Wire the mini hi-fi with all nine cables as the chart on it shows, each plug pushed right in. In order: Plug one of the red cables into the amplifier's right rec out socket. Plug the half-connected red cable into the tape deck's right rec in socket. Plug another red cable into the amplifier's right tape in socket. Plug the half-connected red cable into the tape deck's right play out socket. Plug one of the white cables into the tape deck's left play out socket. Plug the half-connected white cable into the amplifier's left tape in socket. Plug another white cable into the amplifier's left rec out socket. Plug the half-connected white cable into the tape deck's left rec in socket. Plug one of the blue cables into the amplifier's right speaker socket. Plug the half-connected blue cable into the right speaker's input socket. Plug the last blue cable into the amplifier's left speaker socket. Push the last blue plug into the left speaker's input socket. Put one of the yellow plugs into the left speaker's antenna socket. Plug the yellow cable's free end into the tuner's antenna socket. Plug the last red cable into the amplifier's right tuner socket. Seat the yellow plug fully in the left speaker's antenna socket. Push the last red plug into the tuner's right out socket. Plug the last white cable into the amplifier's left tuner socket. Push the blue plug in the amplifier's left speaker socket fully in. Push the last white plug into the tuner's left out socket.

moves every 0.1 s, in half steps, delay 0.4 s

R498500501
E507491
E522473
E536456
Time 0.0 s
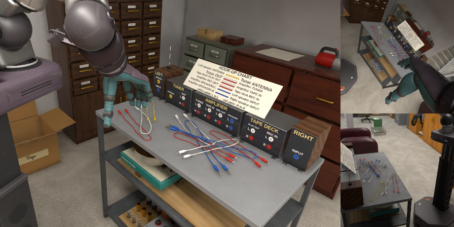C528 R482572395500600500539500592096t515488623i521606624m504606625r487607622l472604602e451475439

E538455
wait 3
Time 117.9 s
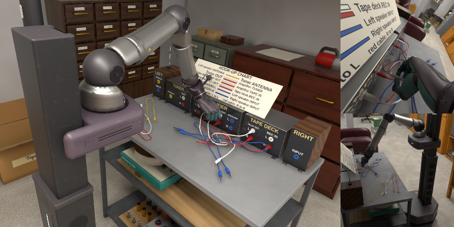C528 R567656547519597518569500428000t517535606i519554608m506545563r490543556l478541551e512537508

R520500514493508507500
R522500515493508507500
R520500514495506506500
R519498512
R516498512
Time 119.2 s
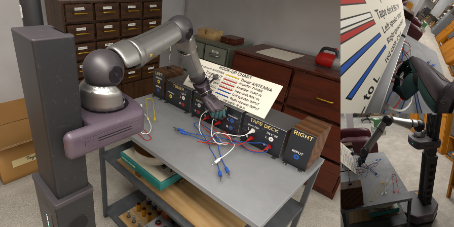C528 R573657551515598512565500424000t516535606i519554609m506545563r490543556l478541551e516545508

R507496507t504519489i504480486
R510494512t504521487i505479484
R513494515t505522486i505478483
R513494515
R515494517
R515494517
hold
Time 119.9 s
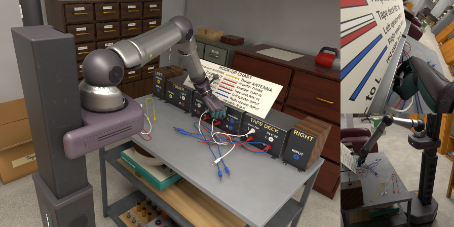C528 R573656552515598512565500424000t516535606i519554609m506545563r490543556l478541551e516546508

hold
hold
hold
R504496501t503511494i503488493
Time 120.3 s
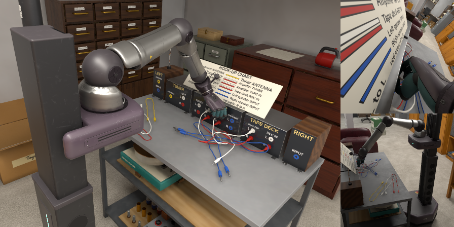C528 R575656553514598512565500424000t515535606i519554609m506545563r490543556l478541551e516548508

R500498497t501500500i500499500
R500498494t500498500i500502500
Rt500496500i500503499
R497500494t500493501i499508499m500499503r500499502l500499501
R494498492501498499500t502493501i499508499m500499507r500497503l501497503
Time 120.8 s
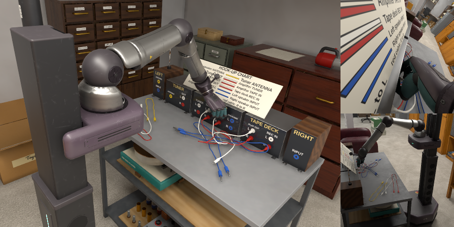C528 R575656553515598512565500424000t515535606i518555609m506545563r490543556l478541551e516548508

R481496482507494493500t502498500i499504499m500498507r500498506l500498505e482468505
R469496474514490485500t502503500m500500506r500499504
R472496474i500499500m500500504l500500502
R481496479r500500502l501500502
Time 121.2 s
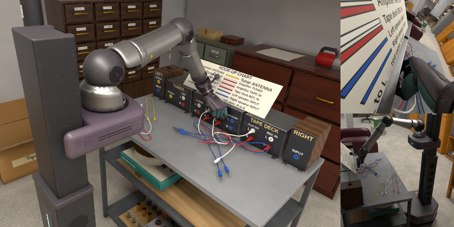C528 R575657553515598513565500424009t515529607i518561608m506544565r490542557l478541552e516547508

Rm500500502
R497498494501500499500r500500502l501500502
Rr500500502l500500502
Rr500500502
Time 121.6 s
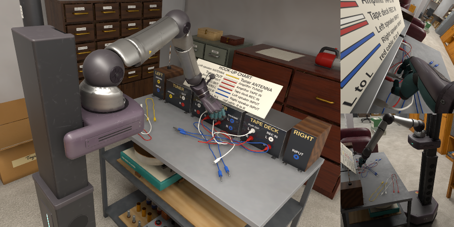C528 R571656550520596519569500427008t517530607i518564608m506543572r490540562l478539556e513541508

Rr500500502l500500501
R500498497t500497500i500502500
R498490493500498500500
R493480487500496500500
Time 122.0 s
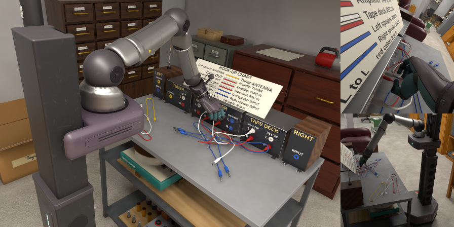C528 R571656550521596519569500427008t517531607i518563608m506543574r490540564l479539559e512539509

R486466471501486499500
R482456455503472494500
R480456437504454490500
R479464426507440487500
R479478428505438489500e439442506
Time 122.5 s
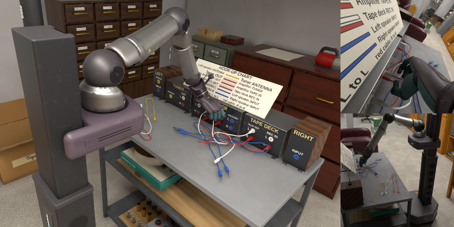C528 R570655549521596519569500428011t517528607i518565608m506543574r490540566l479539559e512538508

R482490434504442493500e449464510
R484498441503448494500e483478498
R487502444504450496500
R490504444507448496500
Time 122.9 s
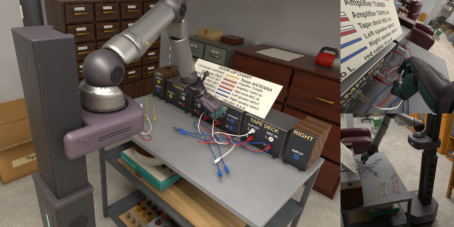C528 R568648542521594526583497444011t517528607i518565608m506543574r490540566l479539559e507525506

R490504447508444494500
R493504446511436494500
R493506444513428495500
R494506439511422497500
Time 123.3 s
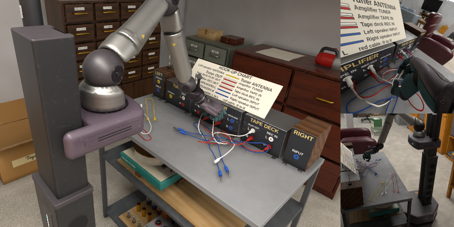C528 R566647532517593533595493471011t517528607i518565608m506543574r490540566l479539559e502520505

R497506436510418498500
R501504438507416498500e586520347
R504506438506418500500e569522354
R508506439501418499500e553524374
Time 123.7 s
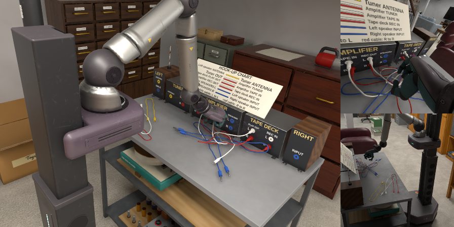C528 R564648524507591540600491503011t517528607i518565608m506543574r490540566l479539559e519519490

R514508439499418499500e538526404
R518508440496416496500e527528445
R519510441491416495500e518530484
R519512444489416495500e513532512
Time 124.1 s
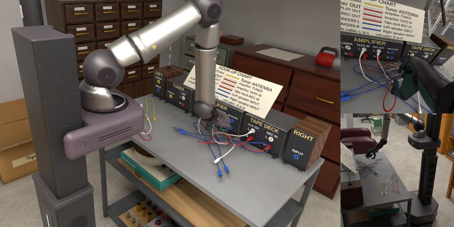C528 R564649516491589544591490539011t517528607i518565608m506543574r490540566l479539559e534522467

R520512447484418493500e511534529
R520512450484418491500
R521510451486418489500
R521510454488420486500
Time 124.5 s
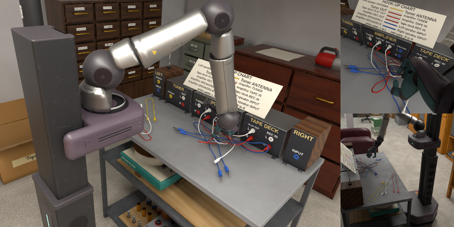C528 R566651506473590534561489578011t517528607i518565608m506543574r490540566l479539559e539526455

R521512457491424486500
R517514461493432487500
R515516467494442489500
R511518474495456490500
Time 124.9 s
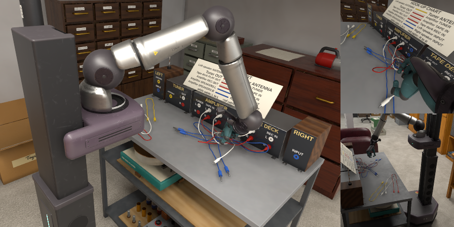C528 R569653497467593513520494598011t517528607i518565608m506543574r490540566l479539559e540531460

R508516483498470493500
R503514491
hold
hold
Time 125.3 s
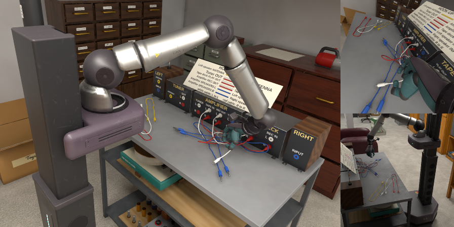C528 R572655490472596497481498598011t517528607i518565608m506543574r490540566l479539559e542538464

hold
hold
hold
hold
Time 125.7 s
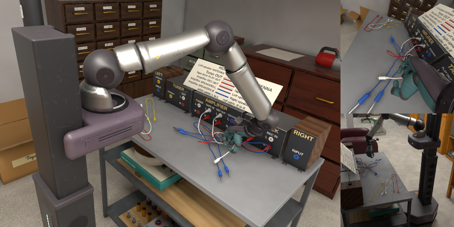C528 R574657488475597493469499595011t517528607i518565608m506543574r490540566l479539559e543541465

hold
R497500500
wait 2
R490498499499492499500
R483498498496484499500e496496507
R473500494494474497500
R463504493493464496500
R456516491491456495500
R454530490491454495500
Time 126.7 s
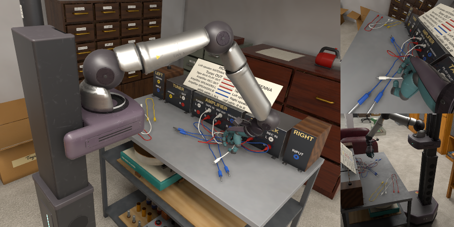C528 R573658488475597492468500595011t517528607i518565608m506543574r490540566l479539559e543541465

R464550491493464496500
R479562494
R490562496
R496554499500496500500
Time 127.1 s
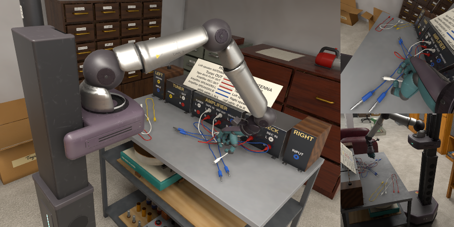C528 R570659487478597486455503589011t517528607i518565608m506543574r490540566l479539559e541540469

R497538500
R497524500
R499512499
hold
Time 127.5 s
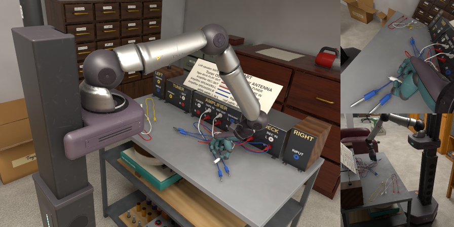C528 R565668485484596479439507579011t517528607i518565608m506543574r490540566l479539559e541546473

hold
hold
hold
hold
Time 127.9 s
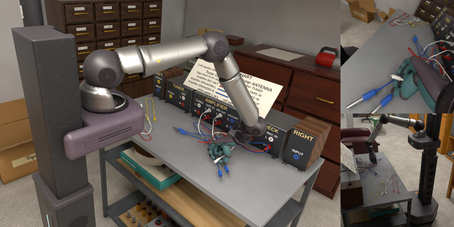C528 R564673486484596479439507579011t517528607i518565608m506543574r490540566l479539559e542551473

R497500500t500505500i500495500
R497502500
Ri500495500
Ri501495500
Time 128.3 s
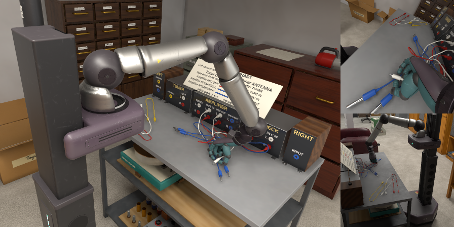C528 R564673485484596479439507579011t517528607i518565608m506543574r490540566l479539559e542551473

Rt500502500i501495500
Ri501495500
Rt500501498i500497498
Rt501508494i501492494m500500498r500500498l500501498
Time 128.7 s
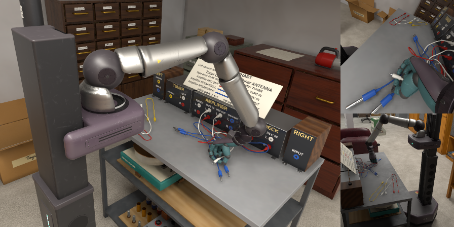C528 R564673485484596479439507579005t517532607i518561608m506543574r490540566l479539559e542551473

Rt502514491i503487491m500500497r500500497l501500497
R499498499t502515492i503487492m500500497l501501497
R499492499t502516492i503486492m500500497r500500497l501501498
R499486499m500500497r500500497l500500498
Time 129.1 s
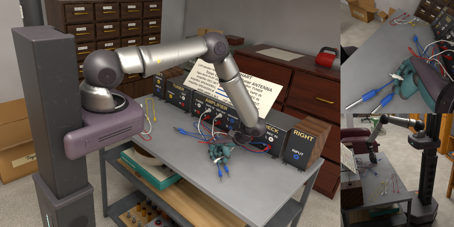C528 R564673486484596479439507579002t517533607i519557609m506543574r490540566l479539559e542551473

R499478499m500500497r500500497l500500498
R500470500i503485491m500500497r500500497l500500498e496474496
R500466500e496470493
R499466499m500500497r500501497l500501498
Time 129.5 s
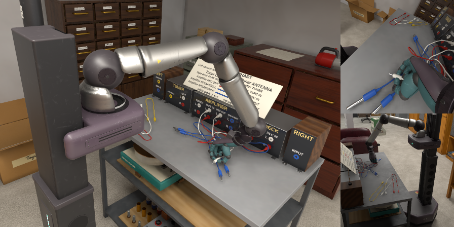C528 R564673485484596479439507579000t517535605i519556607m507544570r490540563l479540556e542551473

R499476499
hold
Rm500501498r499501499l500501499
R499496499
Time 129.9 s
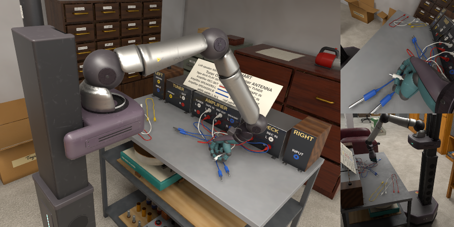C528 R564669486484596479439507579000t517535605i519555607m507544566r491540559l479540553e541547473

hold
Rr500501499
hold
R499492499500502500500
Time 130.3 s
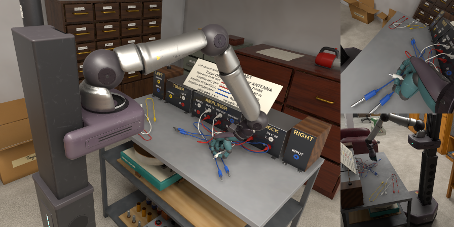C528 R564667486484596479439507579000t517535605i519555607m507544564r490541557l478541552e541545473

R496486499500508500500
R494476495500518503500
R490472490499532504500
R488470486500550506500
R483470484502564507500
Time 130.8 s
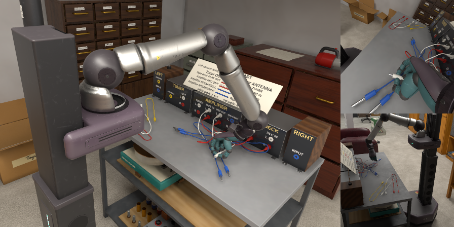C528 R564666485484596479439507579000t517535605i519555607m507545563r490542556l478542551e541545472

R481474479505574510500
R478476479505580510500e501454438
R480478478506582511500e501456432
R477480478507582510500e498456429
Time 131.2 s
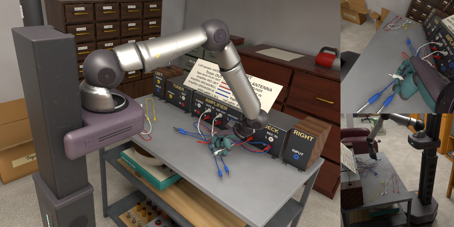C528 R563662485479596481451506587000t517535605i519555607m507545563r490543556l478542551e541540470

R477484478507582507500e496458428
R475486477507582507500
R475486477509582505500
R475486477509582505500t505515492
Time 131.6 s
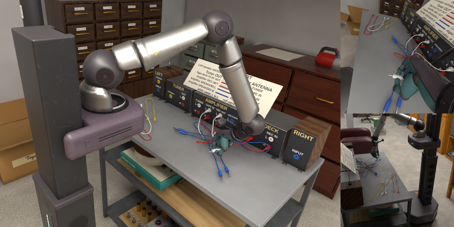C528 R560659482469595495490502600000t516535605i519555607m507545563r490543556l478542551e541533461

R478486477510582504500
R481488479510582504500
R485488481510582501500
R491488483508584500500
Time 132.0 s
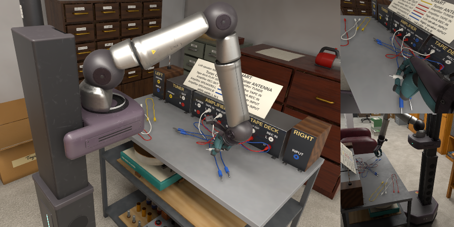C528 R556656480467593514535499594000t515536605i519555607m507545563r490543556l478542551e540526450

R497488486506584500500
R505488489504584498500
R515490492503584497500
R525490494500584497500
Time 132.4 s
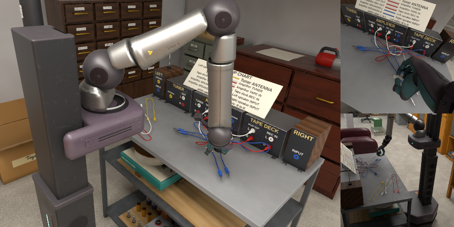C528 R554654478475591532572495569000t516535605i519555607m507545563r490543556l478542551e539523439

R538490497499584499500
R555488505496584499500
R577488515493582502500
R598490524489578503500t506515493
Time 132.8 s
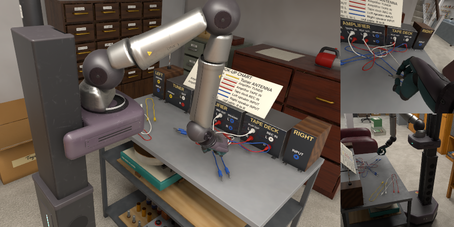C528 R555652477493590543595493530000t516535605i519555607m507545563r490543556l478542551e538522438

R617490533487572507500
R629492541488566510500
R623492547492554512500e455504633
R610496546495544511500e453518632
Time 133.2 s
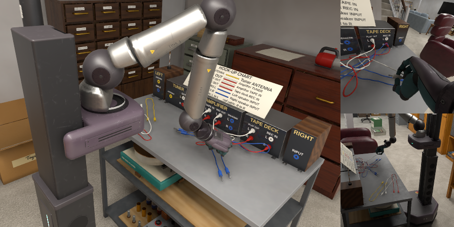C528 R564651477512591540599493486000t516535605i519555607m507545563r490543556l478542551e537521450

R600496545496536510500e464532611
R601500548496532507500e491542565
R602506552496532507500e523556516
R598518551497530509500
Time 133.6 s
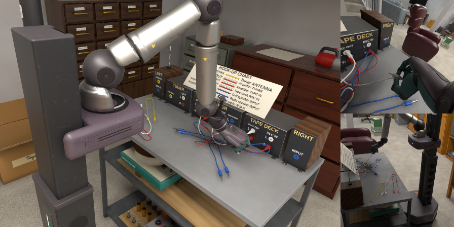C528 R584651481521594527587495452000t520535606i519555607m507545563r490543556l478542551e531519469

R585526544499524510500
R565528536500516508500
R543524527
R525516518
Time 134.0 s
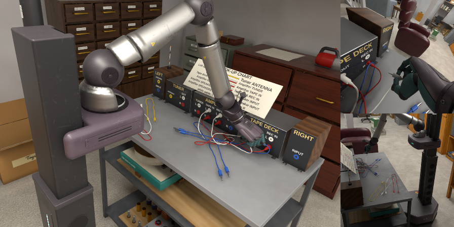C528 R601651489521595521577497436000t520535606i519555607m507545563r490543556l478542551e529524481

R512508508500502500500
Rt501515492
hold
R500498500
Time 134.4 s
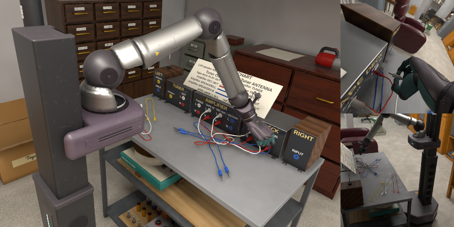C528 R612655496519597518570500428000t520535606i519555607m507545563r490543556l478542551e536535478

hold
hold
R507500507503502497500
R515502514505504494500
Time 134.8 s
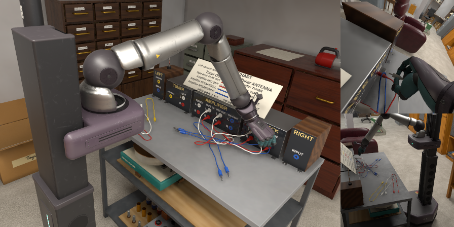C528 R614656497519597518569500428000t519535606i519555607m507545563r490543556l478542551e536537478

R522502521507504490500
R523502522507504490500
R522502518507502493500
R519500515504502496500
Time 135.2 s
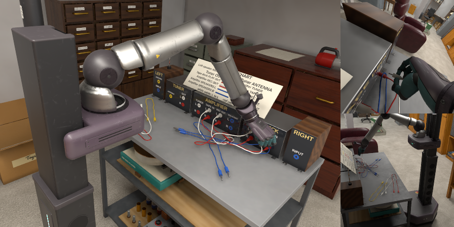C528 R615656497519596519569500427000t519535606i519555607m507545563r490543556l478542551e537537478

R516500515
R515500514
R510498510
hold
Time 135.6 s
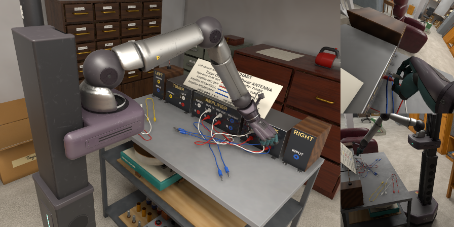C528 R619657501524595522567500426000t519535606i519555607m507545563r490543556l478542551e537541479

hold
hold
R503498511t504517490i504483488
R508496518t504520489i504481486
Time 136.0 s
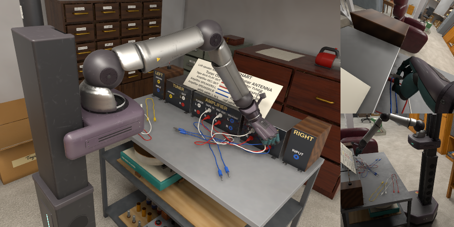C528 R621657502525595522567500426000t518535606i519555607m507545563r490543556l478542551e538543479

R509496522
R512496522
R511494521
R512494522
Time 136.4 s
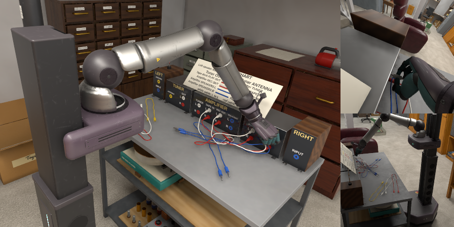C528 R621657503525594522567500426000t517535605i519555607m507545563r490543556l478542551e538543479

Rt504520488
hold
hold
hold
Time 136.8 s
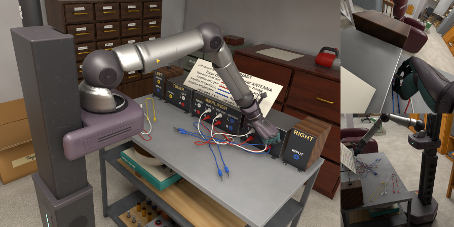C528 R622657504525595521566499425000t516536605i519556607m507545563r490543556l478542551e538545479

hold
R503496508t503510495i502489494
R499498499t500499500i500499500
R497498497t500498500i499501500
Rt500496500i498503499
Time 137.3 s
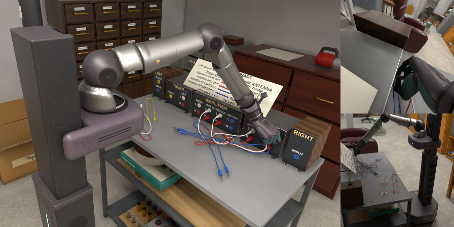C528 R623657504525595521566500425000t513537604i519556607m507545563r490543556l478542551e538546479

Rt500496501
R493498493t501497500
R480494481496498504500t501501500
R468494470493494507500
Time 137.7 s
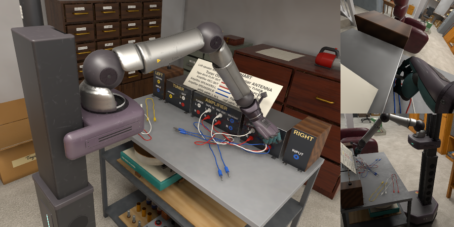C528 R623657505525594522567500426001t513535605i519558608m507545563r490543556l478542551e538545479

R469494471t500501500
hold
Rt501499500i500502500m500499503r500499502l500499502
Rt503499501i500503501m500499507r500499504l501498503
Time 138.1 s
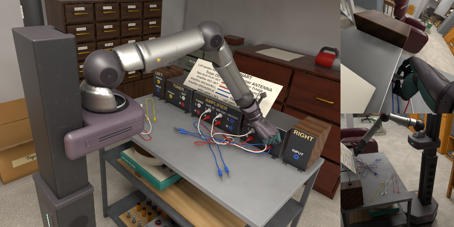C528 R621657503524595521567500426005t513532605i518560607m507545563r490543556l478542551e538544479

Rt503499501m500498507r500497505l501498505
Rm500500506r500499506l500500504
Rt501504501i500495500m500500505r500500506l500499505
R497496497t501504501i500495500
